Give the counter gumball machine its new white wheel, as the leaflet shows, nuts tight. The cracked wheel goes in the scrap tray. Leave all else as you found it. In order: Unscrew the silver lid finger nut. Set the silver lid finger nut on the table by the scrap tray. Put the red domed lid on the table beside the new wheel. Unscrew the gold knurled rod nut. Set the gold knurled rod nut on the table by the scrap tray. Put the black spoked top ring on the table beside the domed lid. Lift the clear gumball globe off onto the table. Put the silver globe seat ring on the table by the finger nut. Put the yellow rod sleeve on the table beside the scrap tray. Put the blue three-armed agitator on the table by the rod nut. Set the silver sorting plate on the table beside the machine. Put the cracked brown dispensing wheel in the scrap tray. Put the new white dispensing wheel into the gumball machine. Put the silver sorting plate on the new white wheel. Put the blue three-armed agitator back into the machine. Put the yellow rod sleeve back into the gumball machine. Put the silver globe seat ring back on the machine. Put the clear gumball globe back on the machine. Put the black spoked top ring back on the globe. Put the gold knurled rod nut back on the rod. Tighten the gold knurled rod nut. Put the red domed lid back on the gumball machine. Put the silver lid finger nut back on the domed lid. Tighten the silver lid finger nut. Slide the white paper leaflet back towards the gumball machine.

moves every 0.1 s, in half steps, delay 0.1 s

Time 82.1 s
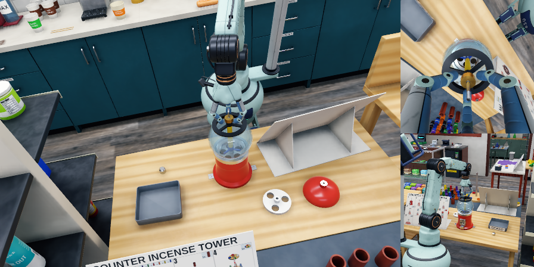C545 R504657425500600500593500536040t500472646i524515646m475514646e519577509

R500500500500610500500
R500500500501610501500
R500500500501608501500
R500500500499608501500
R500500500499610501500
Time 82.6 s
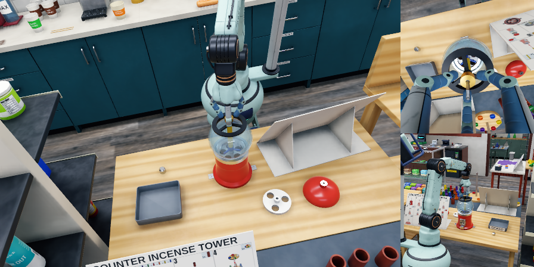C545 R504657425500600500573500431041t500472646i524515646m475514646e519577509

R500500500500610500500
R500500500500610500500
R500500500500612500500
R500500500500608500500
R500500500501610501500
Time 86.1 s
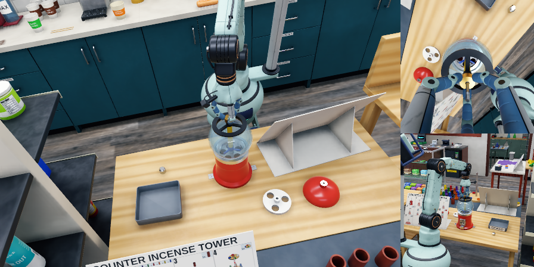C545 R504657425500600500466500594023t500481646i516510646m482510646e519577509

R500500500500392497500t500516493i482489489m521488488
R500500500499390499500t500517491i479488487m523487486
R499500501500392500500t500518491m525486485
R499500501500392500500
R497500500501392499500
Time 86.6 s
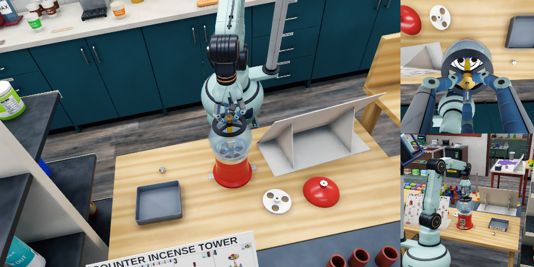C545 R505657425500600500402500522022t500481646i516509645m482510646e519577509

R497500500501390499500
R497500500499390499500
R497500500499392499500
R496500499500390500500
R497500497500390500500t500519490i478490487m523487486
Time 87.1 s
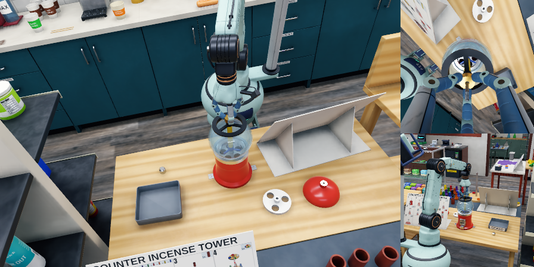C545 R505657426500600500424500436022t500481646i517508645m483510646e519577509

R497500497500390500500
R497500497499390499500
R497500497500392497500
R497500497500392500500
R497500497500390500500
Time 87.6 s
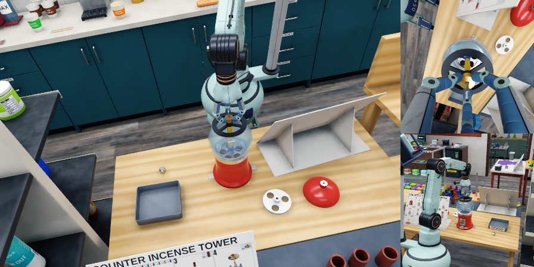C545 R505657426500600500525500403022t500481646i517508645m483510646e519577509

R498500496499390499500i477491487
R498500496499392499500
R498500496500392500500
R498500496500390500500
R498500496499390499500
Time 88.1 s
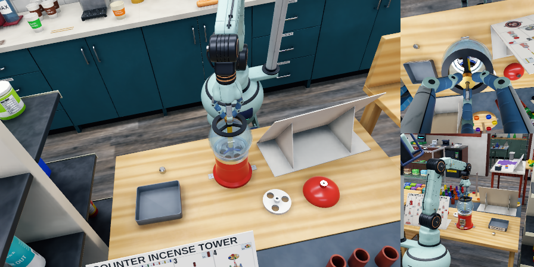C545 R504657426500600500595500470022t500482646i517509646m483510646e519577509

R500500497500390497500
R501500496500390500500
R501500496500390500500
R501500499500392500500i476491487m522485486
R501500499499396499500
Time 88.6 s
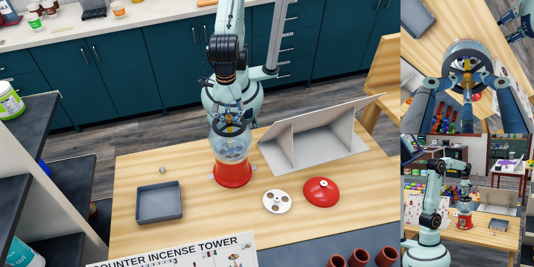C545 R504656425500600500575500566022t500482646i517509646m483511646e519577509

R501500499499436499500
R501500499500476500500
hold
hold
R501500499500502500500t500514493i482493491m518489490
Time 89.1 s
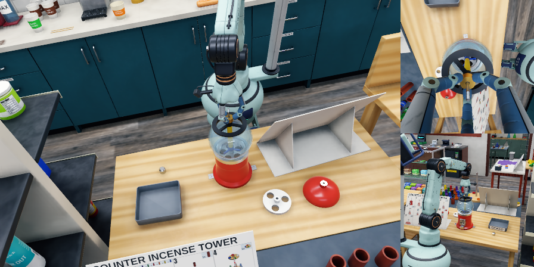C545 R504656425500600500544500590023t500482646i516510646m482511646e519577509

Rt500505498i494497497m506496497
R501502499500502500500t500499500i501500500m499500500
R501502499500510500500t500497500i502501500m498501500
R500502500500548500500t500495500i504502500m496502500
R500500500500588500500t500492500i506504500m494503500
R500500500500606500500i506504500
R500500500501608501500i504502500m497501500
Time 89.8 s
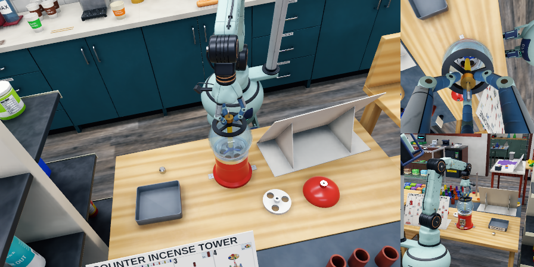C545 R504657425500600500572500569034t500476646i521512646m478513646e519577509

R500500500501608501500i501501500
R500500500499608501500
R500500500499610501500
R500500500500608500500
R500500500500610500500
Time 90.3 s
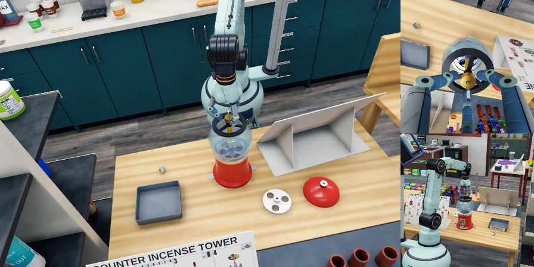C545 R504657425500600499597500475041t500472646i525515646m475514646e519577509

R500500500501610501500
R500500500501608501500
R501500499500610500500
R500500500500610500500
R500500500500610500500
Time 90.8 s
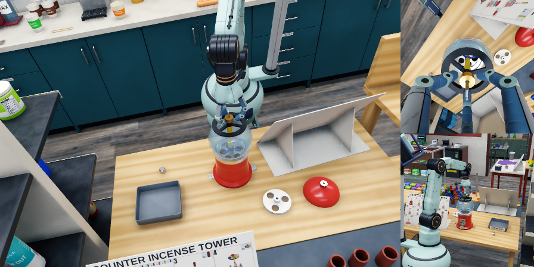C545 R504657425500600500529500404041t500472646i525515646m475514646e519577509

R500500500499612501500
R500500500500608503500
R500500500501610501500
R500500500500610500500
R500500500499610501500
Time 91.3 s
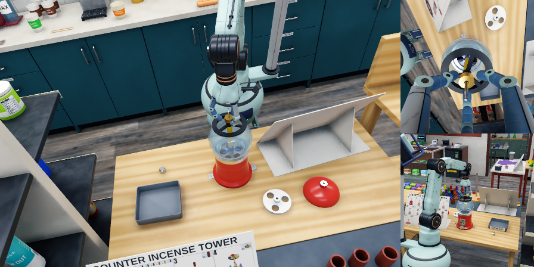C545 R504657425500600500434500425041t500472646i525515646m475514646e519577509

R500500500499608501500
R500500500500608500500
R500500500500610500500
R500500500500610500500
R500500500500610503500
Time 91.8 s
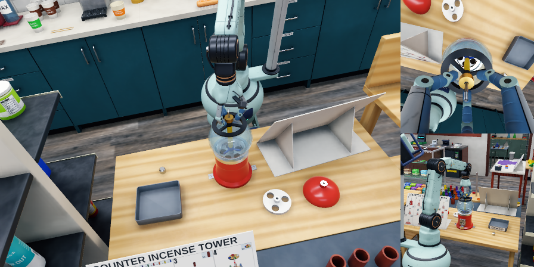C545 R504657425500600500402500518041t500472646i525515646m475514646e519577509

R500500500500610503500
R500500500500610500500
R500500500500610500500
R500500500501602501500
R500500500501564501500
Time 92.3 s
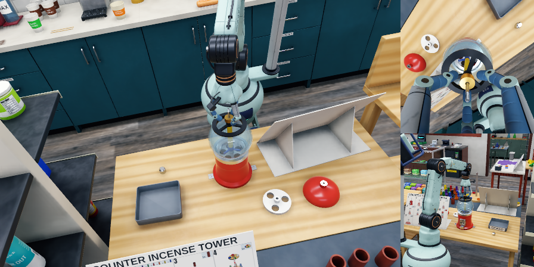C545 R504657425500600500474500596041t500472646i525515646m475514646e519577508

R500500500499522501500
hold
hold
R500500500t500503500i497498500m504498500
R500500500500498500500
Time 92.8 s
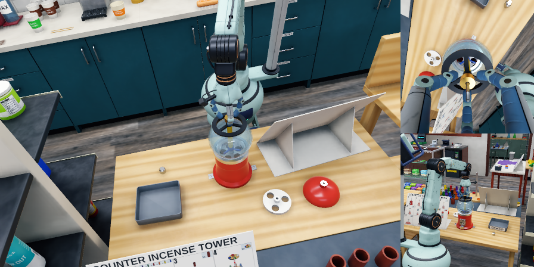C545 R504657425500600500492500600041t500472646i525515646m475514646e519577509

Rt500503500i497498500m504498500
R500500500500498500500t500503501i497498501m504498500
Rt500503501i497498501m504498500
R500500500500498500500t500504500i496498500m504498500
Rt500505500i495497500m499500500
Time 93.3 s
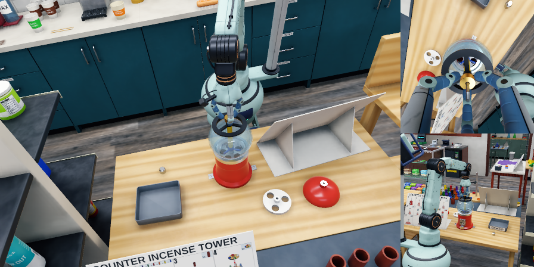C545 R504657425500600500491500600030t500477647i520512647m480511647e519577509

R500500500500498500500t500505500i495497500m499500500
R500500500500496500500t500505500i500500499
R500500500500490500500t500506497i491494495m511494495
R500500500501454499500t500511494i483490491m519490491
R500500500501414499500t500513493i482489490m520489490
